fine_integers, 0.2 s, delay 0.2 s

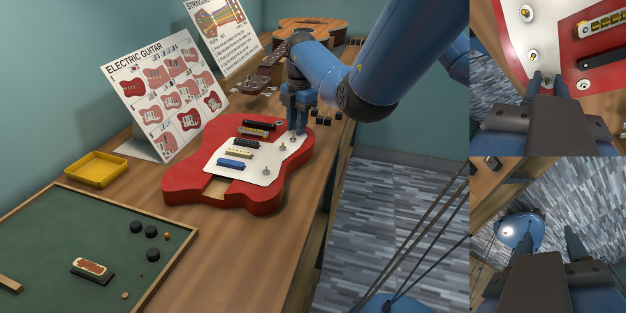R 355 -386 114, 1 0 -100, -5 -100 0, 60. L 494 -66 66, 0 0 -100, 99 -15 0, 27. Base. Camera 8 630 529, 61 -57 -55, -70 -71 -4
35535,-38580,11417,-31400,811,-88,6014,49376,-6648,6588,-23832,-20413,-6,2689,0,0,0

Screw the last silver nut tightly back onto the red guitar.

35554,-38575,11425,-31400,811,-88,6014,49337,-6708,6662,-13171,-28542,27,2688,3,-10,-1
